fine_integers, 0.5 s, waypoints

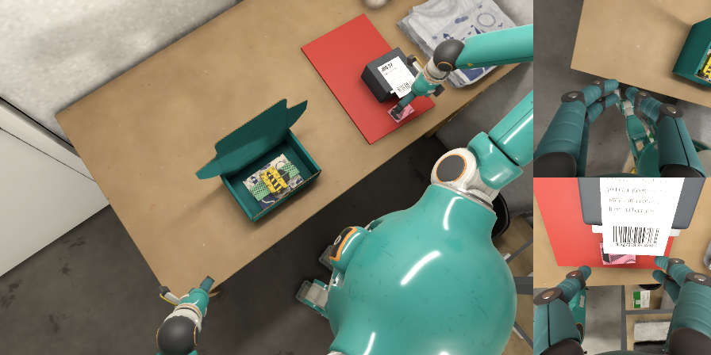R 210 -495 89, 1 0 -100, -32 -95 0, 88, tips 0 -53 146, 12 52 146, -12 52 146. L 382 270 150, 18 -25 -95, -6 -97 24, 10, tips 0 14 145, 12 -13 147, -12 -12 147. Base. Camera 271 154 1112, 14 -21 -97, -82 -57 0
21019,-49528,8864,30991,-5067,109,8827,0,-5339,14570,1151,5205,14635,-1151,5190,14646,38186,27046,15048,28795,-508,2666,970,0,1394,14548,1152,-1325,14657,-1151,-1246,14669,0,0,0

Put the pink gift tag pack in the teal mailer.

20189,-48075,6029,30948,-4920,205,8845,0,-5331,14574,1152,5227,14622,-1151,5185,14636,38208,27007,15041,28796,-507,2659,991,0,1408,14551,1151,-1372,14674,-1152,-1275,14680,-3,5,0
